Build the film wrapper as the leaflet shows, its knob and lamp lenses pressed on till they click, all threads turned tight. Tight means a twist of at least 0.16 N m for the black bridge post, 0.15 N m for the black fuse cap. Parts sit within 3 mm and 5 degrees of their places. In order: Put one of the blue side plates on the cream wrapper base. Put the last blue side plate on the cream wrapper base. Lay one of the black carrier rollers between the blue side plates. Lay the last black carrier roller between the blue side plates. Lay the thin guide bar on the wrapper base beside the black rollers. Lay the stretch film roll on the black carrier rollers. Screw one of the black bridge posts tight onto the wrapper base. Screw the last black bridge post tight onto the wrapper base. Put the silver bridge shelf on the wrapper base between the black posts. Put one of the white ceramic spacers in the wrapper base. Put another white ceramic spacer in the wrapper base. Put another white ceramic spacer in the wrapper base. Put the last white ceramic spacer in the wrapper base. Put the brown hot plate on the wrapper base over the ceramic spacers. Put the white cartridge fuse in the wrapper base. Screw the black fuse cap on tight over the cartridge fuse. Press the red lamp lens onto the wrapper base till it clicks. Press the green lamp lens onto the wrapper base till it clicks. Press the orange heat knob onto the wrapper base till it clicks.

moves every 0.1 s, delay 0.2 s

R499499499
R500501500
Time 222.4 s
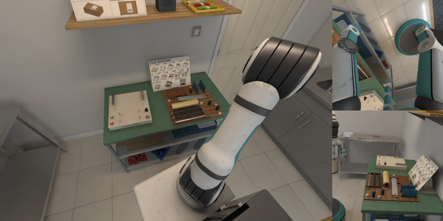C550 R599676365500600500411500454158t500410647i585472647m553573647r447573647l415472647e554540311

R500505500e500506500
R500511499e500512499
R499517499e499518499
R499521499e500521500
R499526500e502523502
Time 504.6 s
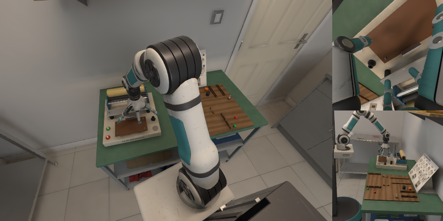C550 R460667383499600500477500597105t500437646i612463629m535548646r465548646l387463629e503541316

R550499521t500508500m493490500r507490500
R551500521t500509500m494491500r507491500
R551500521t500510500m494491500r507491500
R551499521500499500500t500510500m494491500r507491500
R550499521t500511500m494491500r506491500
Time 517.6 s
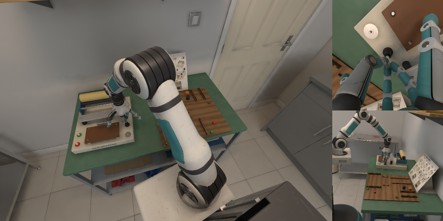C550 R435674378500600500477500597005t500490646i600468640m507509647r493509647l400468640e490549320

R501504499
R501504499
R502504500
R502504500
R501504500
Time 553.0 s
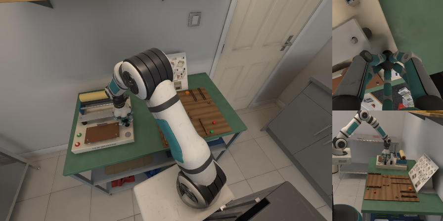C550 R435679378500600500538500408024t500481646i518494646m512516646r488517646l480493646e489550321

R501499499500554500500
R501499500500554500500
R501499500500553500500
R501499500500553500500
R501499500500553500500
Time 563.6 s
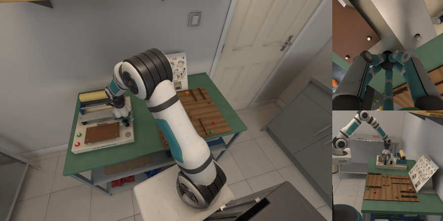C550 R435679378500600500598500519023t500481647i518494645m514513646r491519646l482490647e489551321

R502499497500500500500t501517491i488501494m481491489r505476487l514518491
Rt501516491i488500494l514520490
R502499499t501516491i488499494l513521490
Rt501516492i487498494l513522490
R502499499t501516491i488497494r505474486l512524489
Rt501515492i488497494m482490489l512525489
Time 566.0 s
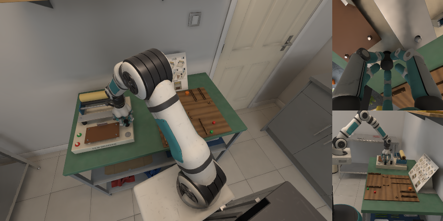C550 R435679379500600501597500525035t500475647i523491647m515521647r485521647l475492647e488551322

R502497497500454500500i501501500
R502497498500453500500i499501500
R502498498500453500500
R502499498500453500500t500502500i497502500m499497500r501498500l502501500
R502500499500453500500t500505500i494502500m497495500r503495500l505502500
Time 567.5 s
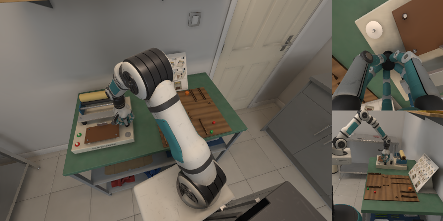C550 R435680378500600500459499591025t500482646i519494647m513518647r485515647l483493646e489550321

R501499499500524500500i479508487m485482487r515481487l519507488
R501499499500525500500i479510487
R501499499500526501500i480512487m482484487r512478486l520503489
R501499499500526501500i481515487m480486487r511477486l520500489
R501499500500525500500i483517487m479487487r509476486l521497489
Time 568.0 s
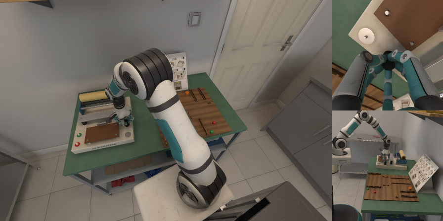C550 R435680378500600501495499600025t500482646i517490646m517515647r489518647l482498646e488550321

R501499500500525500500i483519487m477488487r507475486l521495489
R501498500500526500500i484520487m475490487r506474486l521494489
R502498500500525500500i486522488r506473485l522494489
R502499500500519500500i487523488m473492487r505472485l522492489
R501499500500500500500
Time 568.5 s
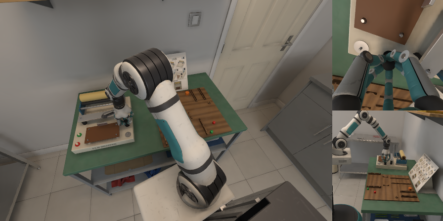C550 R435680378500600501540499592025t500483645i514488646m518513646r490519647l482498646e489550321

Rt501511494i490522490m472493487r505470484l516505491
Rt501511494l513510491
R504499499
Rt501510494i491519491l513512491
R502499500500500500500
Rt501510495r509470483l512513491
R502499500t501509495m475491487l511513492
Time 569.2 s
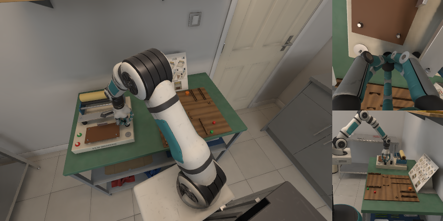C550 R435680377500600501543499591024t500484645i514492645m516514646r486520648l487488645e489550321

Rt501509495i489513491r510470482l512515491
Rt501509495i489512492l512516491
R501499500500500500500t501509495i489511492r511470482l511517491
hold
R502499500t501508496i490510493m477490487l511519492
Rt501508496i490509493l511519491
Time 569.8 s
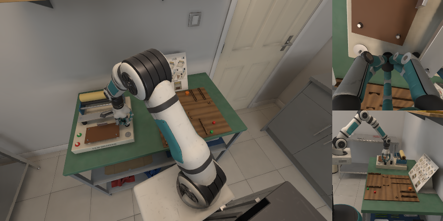C550 R434680378500600501542499591024t500485645i515497645m514514646r485521649l486488645e488551321

R501499500500500500500t501508496l510520491
Rt501507496i491508494r512470482l510521491
Rt501507496
Rt501507496l511521490
Rt501505497i493505496m486489491r511476487l511513493
Rt500502499i498502499m494497498r504491497l504505498
Rt500499500i501500500m500501500r499500500l500499500
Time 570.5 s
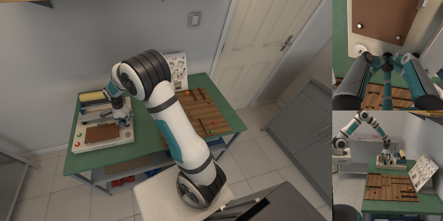C550 R434679378501600501541499591024t500485645i515497645m513514646r484521649l484490646e487551321

Rr499500500l499500500
Rt500499500r499500500l499501500
Ri501500500m500501500l499501500
Rt500497500i503500500m501503500r498501500l497501500
Rt500493500i508498500m502506500r498502498l494502500
Rt500493501i507497501m501506500r500500498l493502500
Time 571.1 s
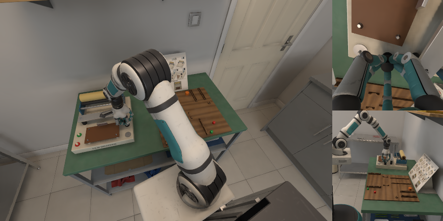C550 R434679378501600501541499591029t500483645i516496645m515515646r483523649l483487646e487551321

Ri505497501m500503500r502499498l495503500
Rt500498501m499501500r503497499
Rt500499501i501498501m499501501
Rl500501500
Rt500499500r502497499
R501499499
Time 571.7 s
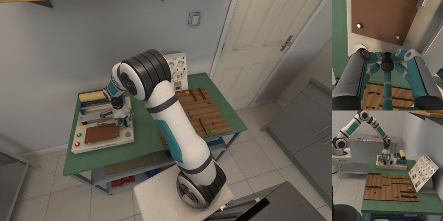C550 R434680378501600501541499591036t500475646i524493647m515521647r484523647l476491646e487551321

R502497499
R506487499500502501500r503497498
R512477499t500501501i499500500m499499500r502497499
R526478501t500502499i496502498m497496498r503496498l503501499
R540487502t500506498i491503496m494492496r505493497l508503497
R549494503t500501500i501500500m501500500r499500501l501501501
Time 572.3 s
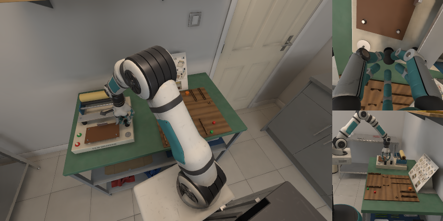C550 R437674378500600501543499590034t500475647i524492647m515521647r486520646l476492646e491548319

R552498503499499500500t500498501i503499501m502502501l498500501
R553499503t500497501m503504502r497504502
R554499503
R554499503500499499500
R554499503
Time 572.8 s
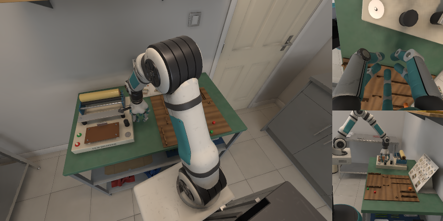C550 R463672379499600500542500591032t500476646i523493646m514519646r486519647l477493646e503541316

R554499503
R554500503
R553500503500499500500
R553499504
R554499503
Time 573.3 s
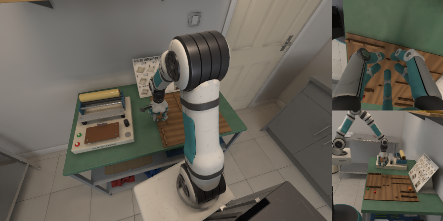C550 R491672381499600500541500591033t500476646i523493646m514520647r485520647l477493646e514537313

R554499503500499499500
R553499503
R553500504
R553502503
R553503503500499499500
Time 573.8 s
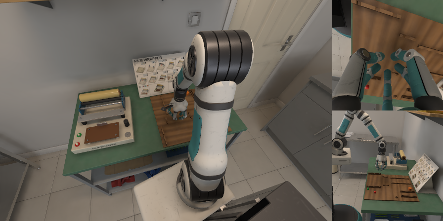C550 R519672383499600500539501592033t500476646i523493646m514520647r485520647l477493646e524536313

R553504503
R552506504500499499500
R552509503
R552511503
R551513503500499499500
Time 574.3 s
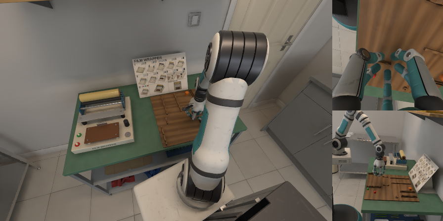C550 R547674385499600500538501592033t500476646i523493646m514520647r485520647l477493646e533538316

R550514503
R549516503
R546516503
R537514502501499500500
R526510501
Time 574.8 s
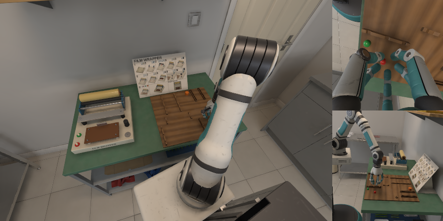C550 R574682387499600499537501593033t500476646i523493646m514520647r485520647l477493646e545544324

R513505500500500499500
hold
R499499499
hold
hold
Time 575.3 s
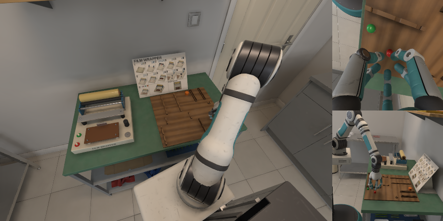C550 R583686388500600500537501593033t500476646i523493646m514520647r485520647l477493646e552548327

hold
R499499499
R498499499
hold
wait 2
R498507500
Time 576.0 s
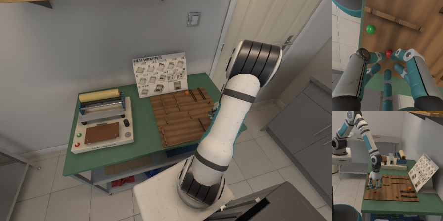C550 R583686388500600500537500593033t500476646i523493646m514520647r485520647l477493646e552548327

R497514501500499500500
R498518502
R499517501
R499516499501500500500
R500514499
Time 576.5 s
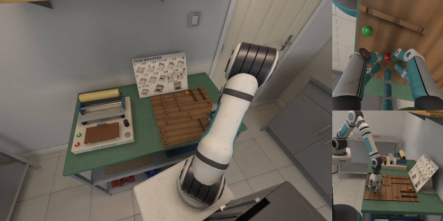C550 R582692389500600499536501593033t500476646i523493646m514520647r485520647l477493646e553551330

R500508499
hold
hold
Rt500501500i499500501m499499500r501498500l501500500
Rt500505500i496501501m497496500r503496500l504501500
Rr503496500
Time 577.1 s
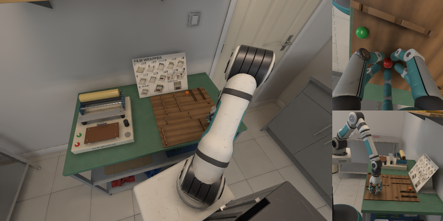C550 R582697389500600500536500593033t500476646i523493646m514520647r485520647l477493646e554554333

Rt500505500i494502500m497496500r504495500l504501500
Rt500505500i494502499m497496500r504495500l505501500
Rt500505500i494502499m497496500r504495500l504501500
Rt500505500i494502500m497495500r504495500l505502500
Rt500499500i499500500m499499500r501499499l505502500
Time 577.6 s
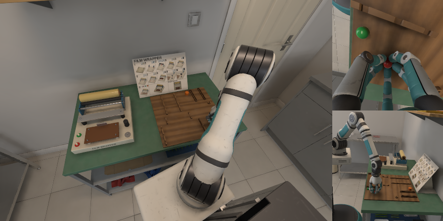C550 R582697389500600500536500593019t500483647i516494647m510515647r490514647l482494647e554554333

Rt500499499i500500499l505502500
Rt500505497i493503496m496494496r505493495l504502497
Rt500511495i485505492m491487492r510486492l512504492
Rt500513494i482506490m489485490r512484490l514505490
hold
